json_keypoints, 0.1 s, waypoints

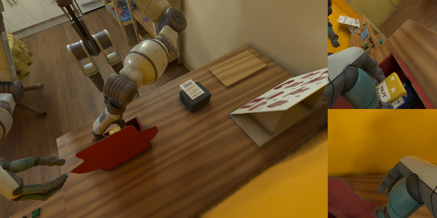R 689 -268 218, 3 71 -70, 100 -6 -1, 34, tips 21 31 153, 30 85 154, 5 85 155. L 616 -88 105, 20 -2 -98, 4 100 -1, 50, tips 22 -20 153, 30 -91 155, 6 -91 154. Base. Camera 952 35 688, -49 18 -85, 50 86 -11
{"right": {"points": [684.7, -353.5, 301.9, 662.1, -266.4, 218.0, 715.7, -269.4, 217.7], "thumb": [21.4, 30.9, 153.5], "index": [29.9, 85.2, 154.4], "middle": [5.5, 84.9, 154.6]}, "left": {"points": [591.9, -86.5, 223.1, 617.1, -53.1, 105.2, 614.0, -123.4, 105.7], "thumb": [22.3, -20.4, 153.2], "index": [29.7, -90.8, 154.6], "middle": [5.9, -91.4, 154.2]}, "base": [0.0, 0.0, 0.000]}

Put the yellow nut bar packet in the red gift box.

{"right": {"points": [684.9, -353.9, 301.3, 661.4, -266.8, 217.6, 715.8, -269.7, 217.0], "thumb": [21.5, 30.9, 153.5]}, "left": {"points": [594.7, -85.8, 197.0, 619.6, -59.9, 79.2, 617.2, -115.4, 79.5], "thumb": [23.4, -32.4, 151.6], "index": [29.5, -81.8, 153.7], "middle": [6.0, -88.4, 153.5]}}
